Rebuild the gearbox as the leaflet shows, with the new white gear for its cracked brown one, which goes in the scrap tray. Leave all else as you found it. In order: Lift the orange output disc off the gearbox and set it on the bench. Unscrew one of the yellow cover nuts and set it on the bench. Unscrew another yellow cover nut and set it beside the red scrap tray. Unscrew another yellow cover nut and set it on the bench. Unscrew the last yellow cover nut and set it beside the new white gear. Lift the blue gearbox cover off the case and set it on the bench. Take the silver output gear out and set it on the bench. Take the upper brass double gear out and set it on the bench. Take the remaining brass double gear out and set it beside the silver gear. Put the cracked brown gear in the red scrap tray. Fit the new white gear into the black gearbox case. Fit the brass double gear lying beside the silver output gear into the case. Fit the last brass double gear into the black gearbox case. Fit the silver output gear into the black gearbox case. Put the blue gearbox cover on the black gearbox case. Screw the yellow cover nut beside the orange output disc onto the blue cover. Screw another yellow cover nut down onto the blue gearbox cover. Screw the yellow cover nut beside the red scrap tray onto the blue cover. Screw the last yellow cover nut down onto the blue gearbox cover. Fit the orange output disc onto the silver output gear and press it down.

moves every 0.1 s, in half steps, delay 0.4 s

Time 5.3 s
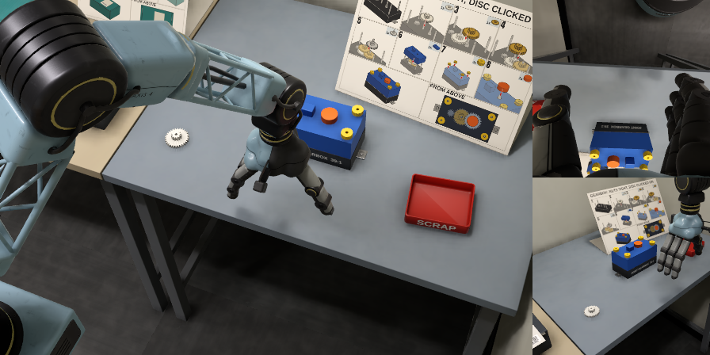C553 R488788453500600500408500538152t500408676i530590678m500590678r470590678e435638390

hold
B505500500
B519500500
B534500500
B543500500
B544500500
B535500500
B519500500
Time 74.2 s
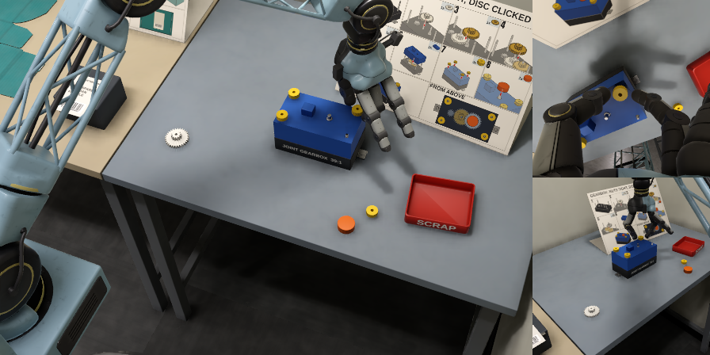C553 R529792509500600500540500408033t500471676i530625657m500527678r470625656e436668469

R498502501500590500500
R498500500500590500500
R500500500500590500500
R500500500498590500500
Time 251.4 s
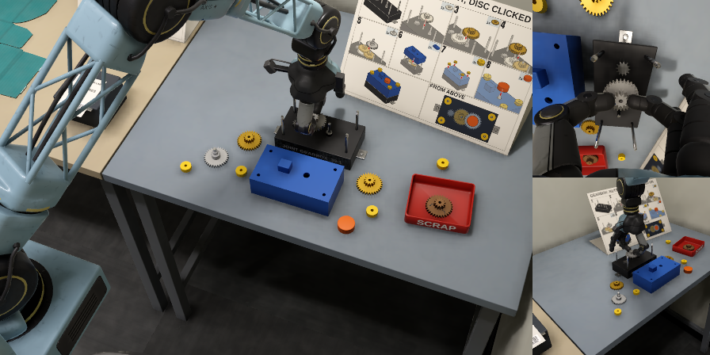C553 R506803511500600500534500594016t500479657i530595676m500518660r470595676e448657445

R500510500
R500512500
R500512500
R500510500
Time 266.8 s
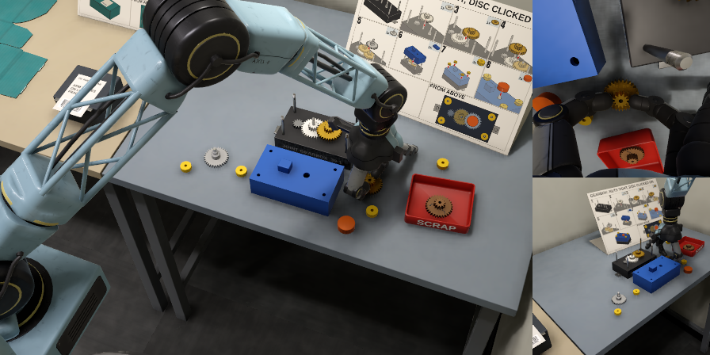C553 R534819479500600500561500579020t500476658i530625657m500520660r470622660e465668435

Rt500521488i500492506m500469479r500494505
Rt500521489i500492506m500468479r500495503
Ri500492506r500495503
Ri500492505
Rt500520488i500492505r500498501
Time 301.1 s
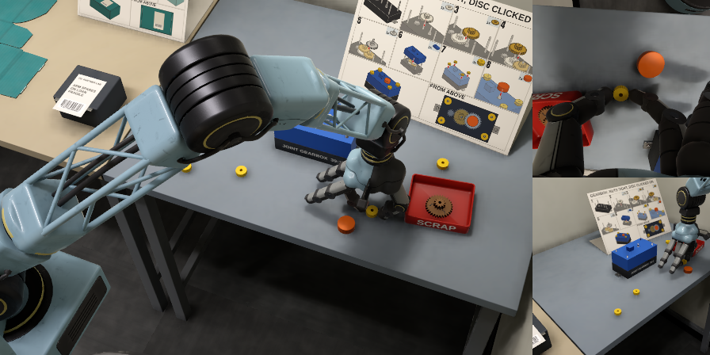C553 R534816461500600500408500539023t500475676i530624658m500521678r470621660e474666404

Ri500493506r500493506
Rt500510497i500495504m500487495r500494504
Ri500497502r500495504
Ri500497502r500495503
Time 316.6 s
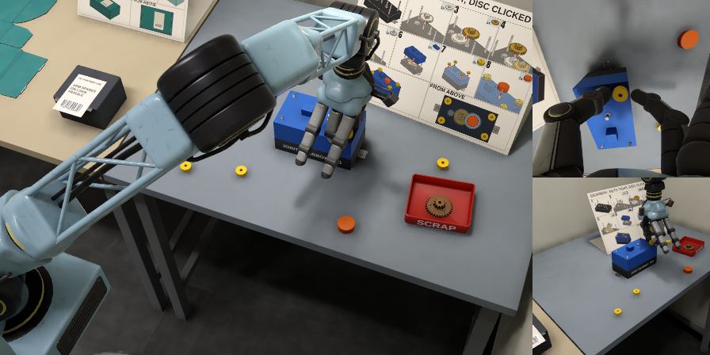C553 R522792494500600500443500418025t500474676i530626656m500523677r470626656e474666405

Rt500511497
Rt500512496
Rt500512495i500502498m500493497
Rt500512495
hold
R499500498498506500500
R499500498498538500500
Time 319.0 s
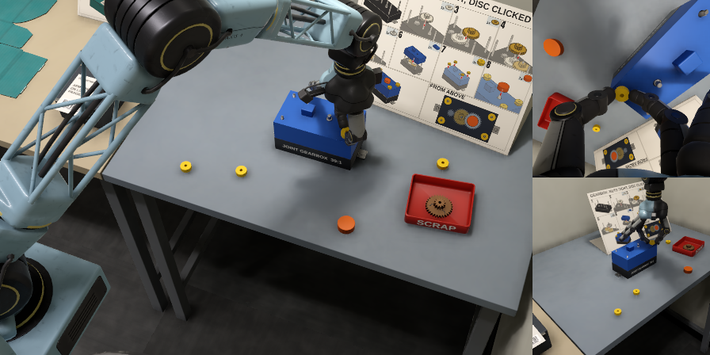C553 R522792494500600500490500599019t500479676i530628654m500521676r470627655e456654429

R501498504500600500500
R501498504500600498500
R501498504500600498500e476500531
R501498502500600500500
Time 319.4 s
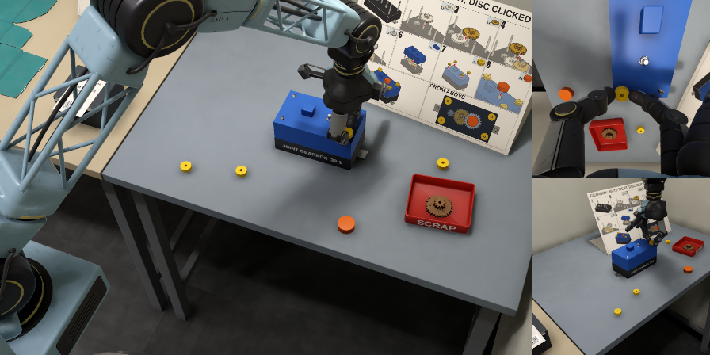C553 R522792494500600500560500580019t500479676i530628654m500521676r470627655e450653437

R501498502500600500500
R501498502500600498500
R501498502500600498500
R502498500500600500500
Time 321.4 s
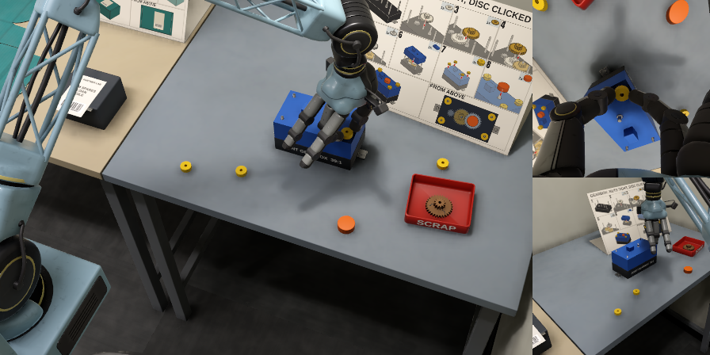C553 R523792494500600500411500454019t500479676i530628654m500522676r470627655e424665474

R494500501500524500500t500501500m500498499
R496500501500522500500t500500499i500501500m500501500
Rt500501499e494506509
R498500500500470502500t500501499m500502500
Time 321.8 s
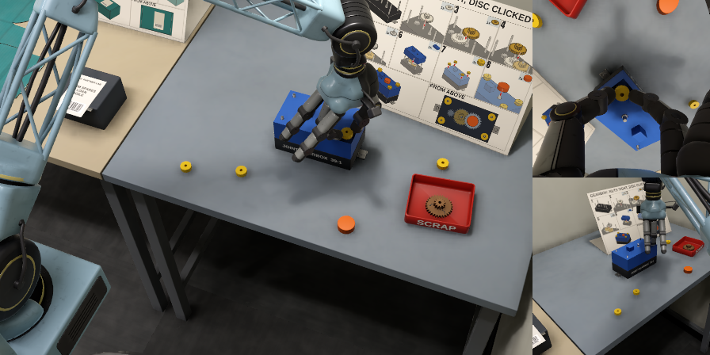C553 R523792494500600500408500461020t500479676i530628654m500521676r470627655e424665475

R498500500500428502500t500500499m500502500
R500498498500408500500t500499499m500504500
R498498500500406500500t500498499m500503500
R498498501500406500500m500501500
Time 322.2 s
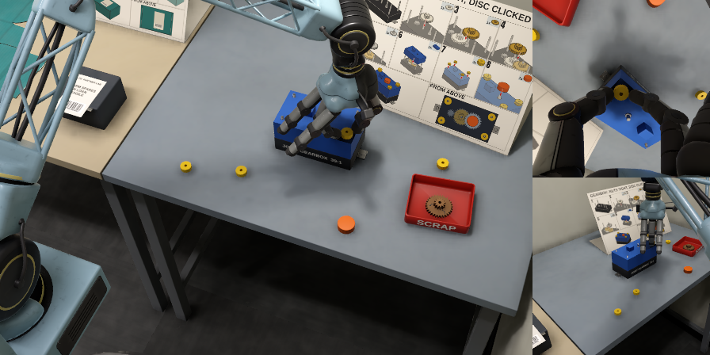C553 R522792494500600500407500462023t500476676i530628654m500522676r470627655e423666476

R500500498502404500500t500498500i500499501
R502500499502404500500t500496500i500498502m500500501r500499501
R502500499500404500500
R500500500500404500500i500498502m500501501r500498502
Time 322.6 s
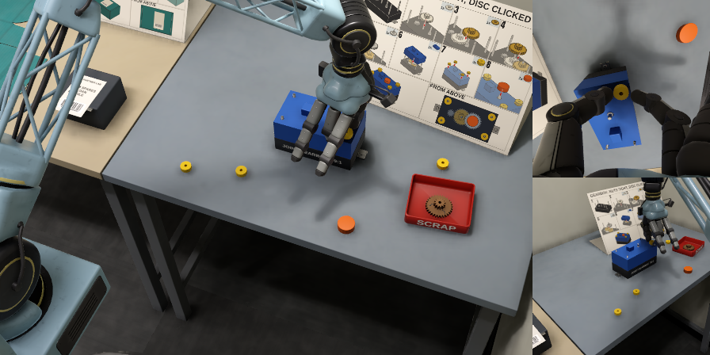C553 R522792494500600499453500412028t500474676i530628654m500525676r470627655e427661469

R500498500500404500500m500501501
R500498500500404500500m500501501
R500500502500404500500i500499501
R502500500500402500500
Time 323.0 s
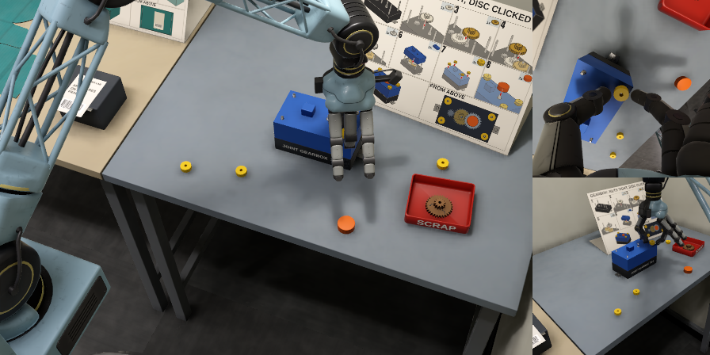C553 R522792494500600500514500401031t500471676i530626655m500526677r470626656e432658463

R502498499500402502500
R500500500500404502500
R500500502502404500500
R500500502502404500500
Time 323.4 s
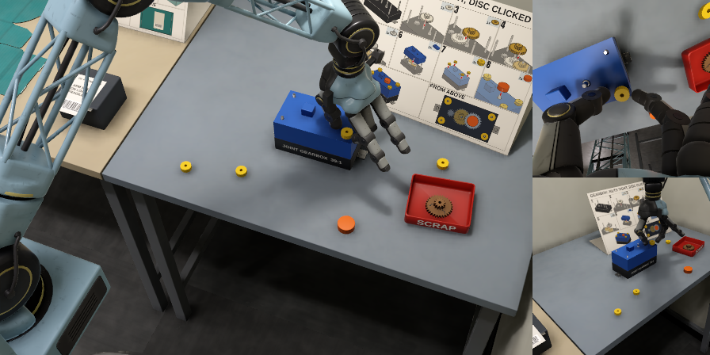C553 R522792494501600500582499443033t500471676i530625657m500527678r470625657e438655454

R500498500500404500500
R500500500500404500500
R498500500500404502500
R500500498500404502500
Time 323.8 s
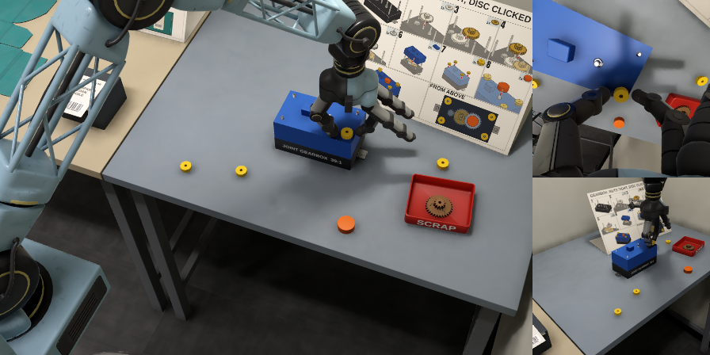C553 R523792494500600500599500512033t500471676i530625657m500527678r470625657e443653446

R500500500500404500500
R498498500500404500500
R498498500500404500500
R500500500500404502500
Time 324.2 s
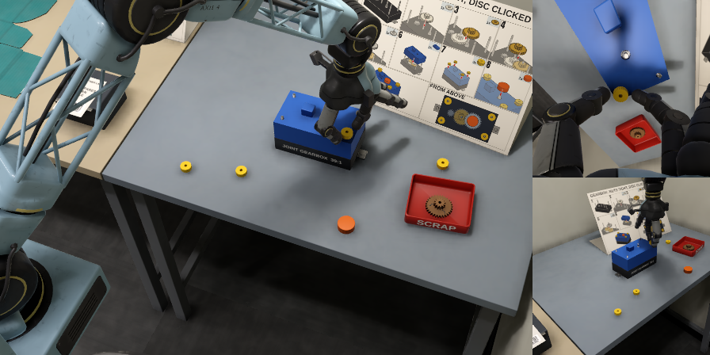C553 R522792495500600500567500575033t500471676i530625657m500527678r470625657e448653439

R500502500500404502500
R500500500500404500500
R498500500502404500500
R498500500502402500500
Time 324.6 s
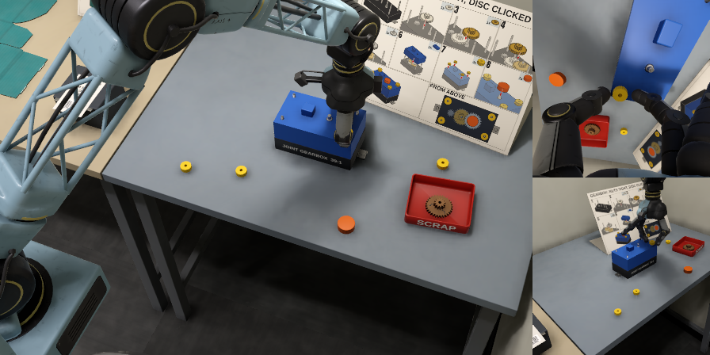C553 R522792495500600499500501600033t500471676i530625657m500527678r470625657e453654432

R500502498500402500500
R500500500500404500500
R498500500500404502500e530518462
R499500498500404502500
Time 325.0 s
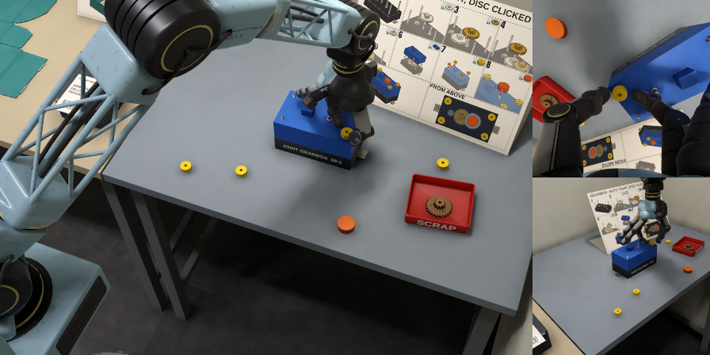C553 R522792495500600500434500575033t500471676i530625657m500527678r470625657e459655425

R500502498500404500500
R500500500500406500500
R500500500500408500500
R500502498500408500500
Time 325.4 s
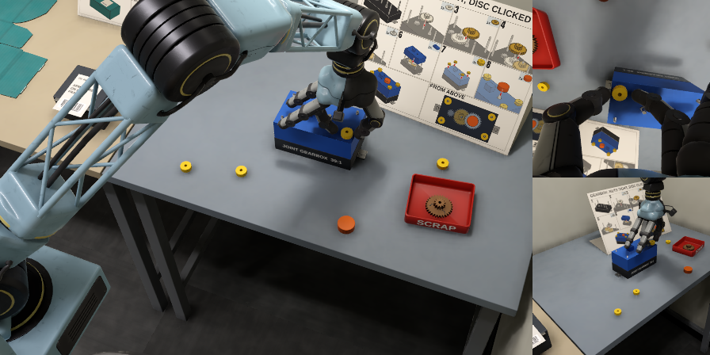C553 R522792494500600500401500512033t500471676i530625657m500527678r470625657e465659417

R500500498500408500500
R500500500500418502500
R500500500500454502500
R500500502500486500500
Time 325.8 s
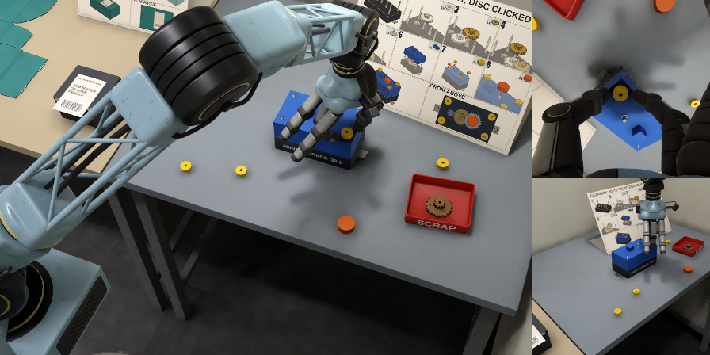C553 R522792494500600500412500452033t500471676i530625657m500527678r470625657e468661412

R500500500
hold
hold
Rt500503500i500502498m500496500r500502498
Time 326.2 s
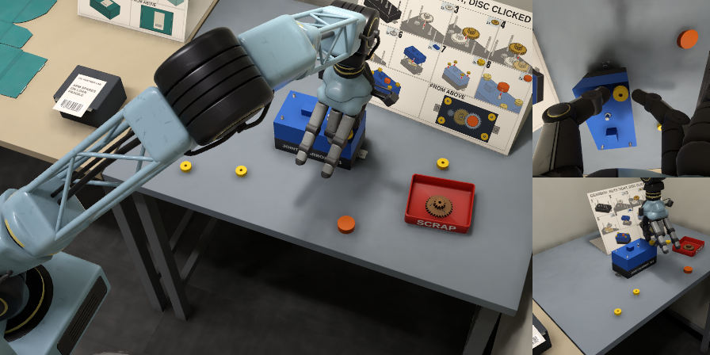C553 R522792494500600499444500417033t500471676i530625657m500527678r470625657e473665407

Rt500506501m500493498
Ri500502498m500493498r500502498
Rt500506500i500502498m500493497
Rt500505500m500493498
Rt500507499m500493497
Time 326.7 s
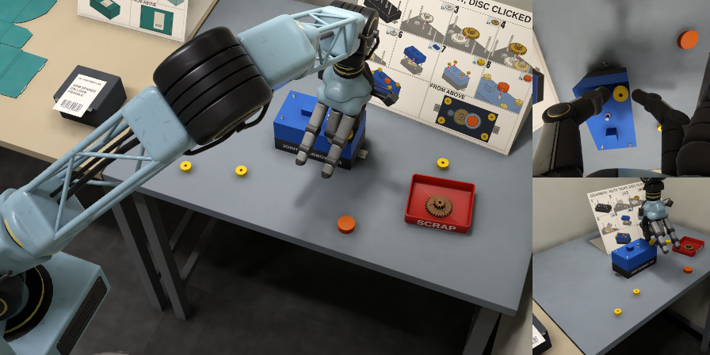C553 R522792494500600500444500417031t500471676i530625656m500525678r470625656e473665407

Rt500509499r500499500
Rt500510498
Rt500511497
Rt500512496r500499501
Rr500498502
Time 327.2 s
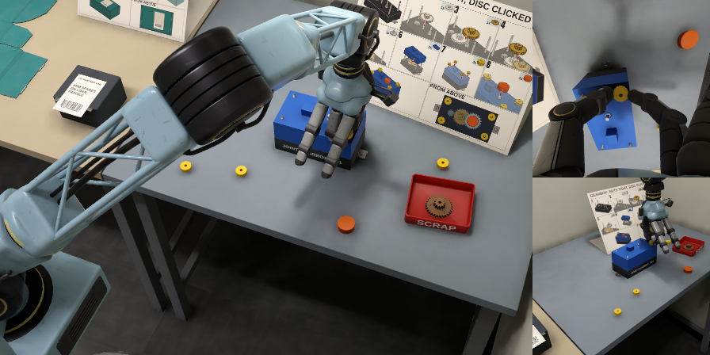C553 R522792494500600500443500418020t500477677i530626656m500520676r470626655e473665407

hold
R497500497500506500500
R497500497500540500500e495492505
R497500497500574500500
R496500499500592500500
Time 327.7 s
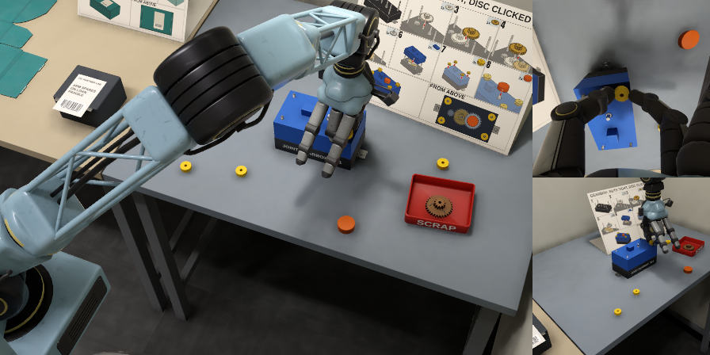C553 R522792494500600500443500418019t500479677i530626656m500521676r470624657e473665407

R496498499500596500500
R496498499500596500500
R496498501500596500500
R496498501500596500500
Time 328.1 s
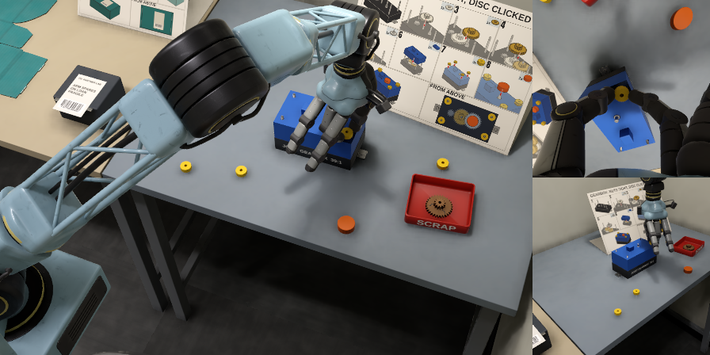C553 R522792494500600500413500450019t500479677i530626656m500521676r470624657e470662410

R496498501500596500500
R495498503500596500500
R495498503500598500500
R495498503500598500500
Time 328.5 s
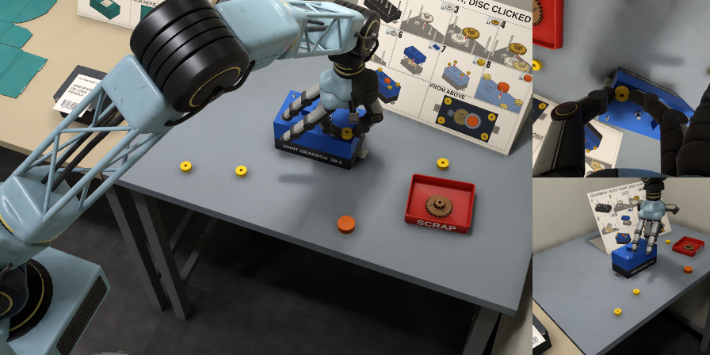C553 R523792494500600500402500519019t500479677i530626656m500521676r470624657e464658417

R497498503500600500500
R497498503500600500500
R497498505500600500500
R499498506500600500500
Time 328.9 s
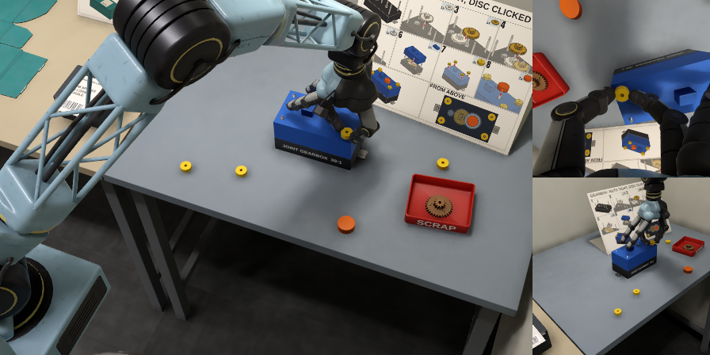C553 R522792494500600500439500579019t500479677i530626656m500521676r470624657e459655425

R499498506500600500500
R499498506500600498500
R499498506500600498500
R501498504500600498500
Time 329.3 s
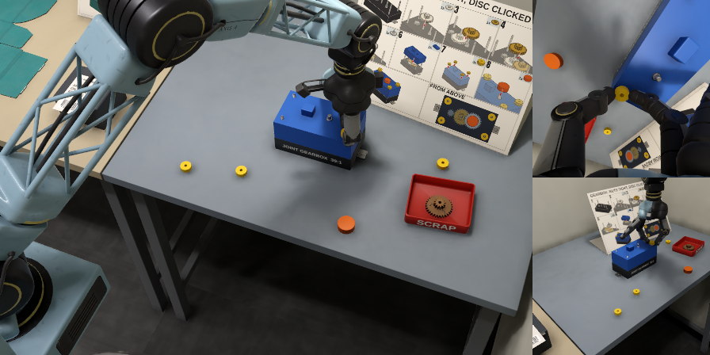C553 R522792494500600499499501600019t500479677i530626656m500521676r470624657e454654431

R501498504500600500500
R501496504500600500500
R501498504500600498500
R501498502500600498500
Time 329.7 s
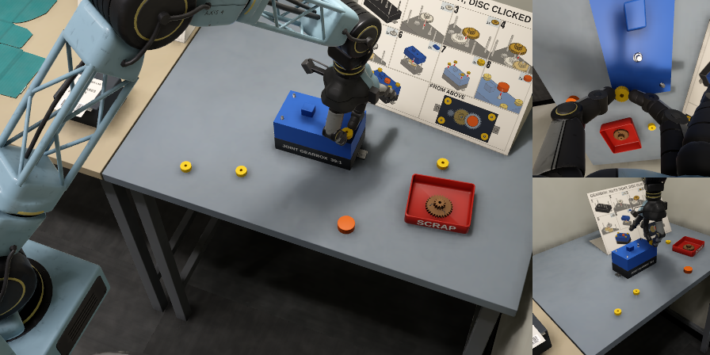C553 R522792494500600499573501568019t500479677i530626656m500521676r470624657e447653441

R501498502500600498500e479504528
R501498502500600498500
R502498500500600498500
R502498500500600500500
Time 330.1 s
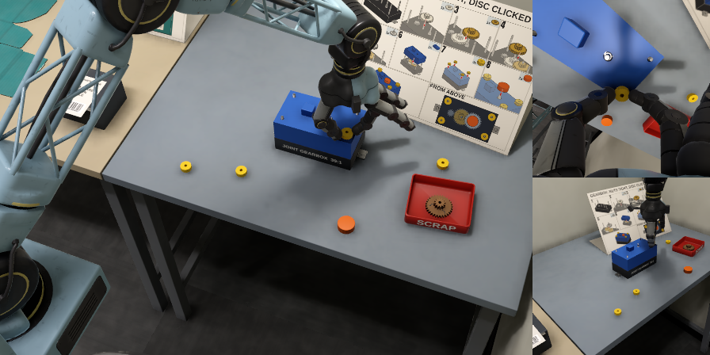C553 R522792494500600500600500501019t500479677i530626656m500522676r470624657e442654448

R502498500500600500500
R502498500500598500500
R500498500500596500500
R500498498498596500500
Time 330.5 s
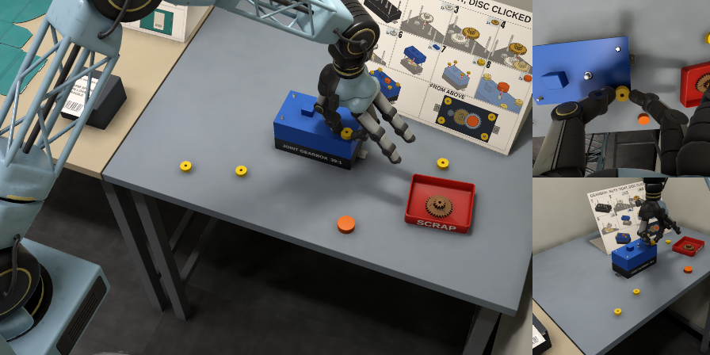C553 R522792494500600500574500433019t500480677i530626656m500522676r470624657e437655455

R499498498498596500500
R499498498498594500500
R499498498500594500500
R496498499500594500500
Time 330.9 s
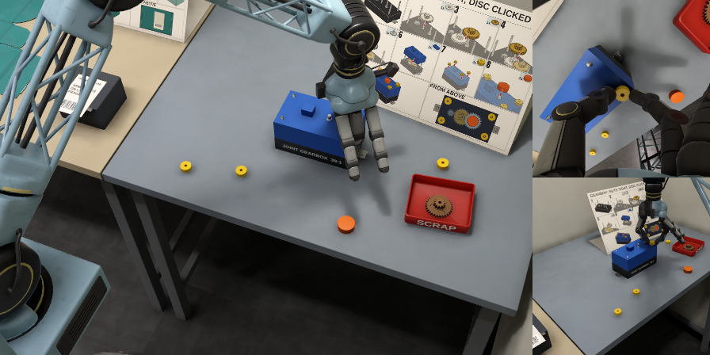C553 R522792494499600500511500401019t500480677i530626656m500522676r470624657e432658463

R496498499500594500500
R496498499498594500500
R496498499498578500500
R494498501500540500500
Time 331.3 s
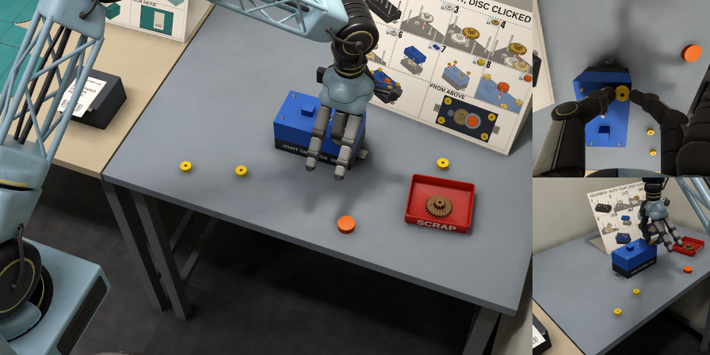C553 R522792494500600500444500417019t500479677i530626656m500522676r470624657e427662470

hold
hold
hold
R494498501500512502500t500500499m500496499
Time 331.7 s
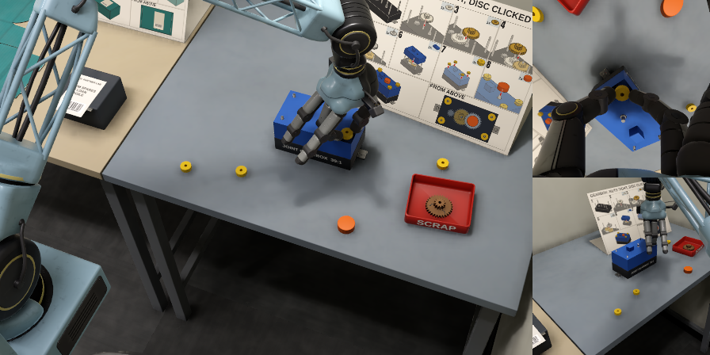C553 R523792494501600500410500457019t500479677i530626656m500522676r470624657e424666476

R494498501500526502500t500500499i500501500m500499500
R496498501500524500500t500501500m500501500
R498498501500510500500t500501500m500502500
R498498500500470500500t500501500i500502498m500502500
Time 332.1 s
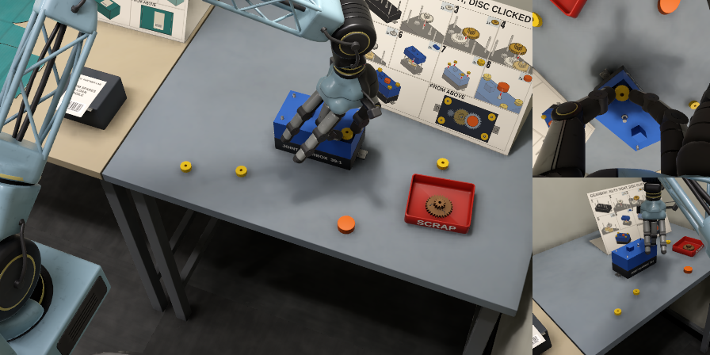C553 R523792494500600500408500460020t500478677i530626656m500522676r470624657e423666476

R499498498500428500500t500500499m500502500
R499498498500408500500t500497499m500505500
R500500500500406500500m500503500
R500500502500406500500t500497499
